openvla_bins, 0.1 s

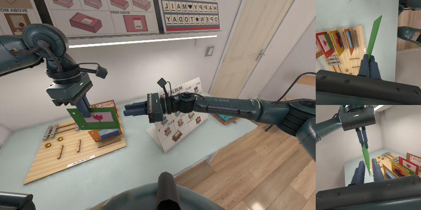R -107 18 377, -99 13 0, -8 -63 77, 20. L -238 27 355, -1 79 61, 7 61 -79, 4. Base. Head 4 39. Camera 557, 0 -78 -63

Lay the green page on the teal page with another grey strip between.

128 128 128 128 128 128 45 128 128 128 128 128 128 0 128 128 128 128 128
